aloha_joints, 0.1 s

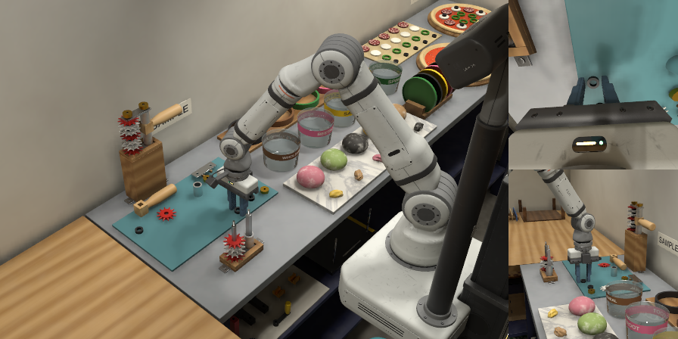R joints -21 33 112 0 35 -70, 518 178 21, -1 0 -100, 100 2 -1, 30. Torso joints 524. Base. Camera -379 1094 1190, 53 -58 -63, -74 -68 0
[-0.369, 0.584, 1.955, 0.008, 0.608, -1.228, 0.27, 0.524, 0.000, 0.000, 0.000]

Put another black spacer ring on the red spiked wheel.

[-0.369, 0.584, 1.954, 0.008, 0.610, -1.228, 0.14, 0.524, 0.000, 0.000, 0.000]
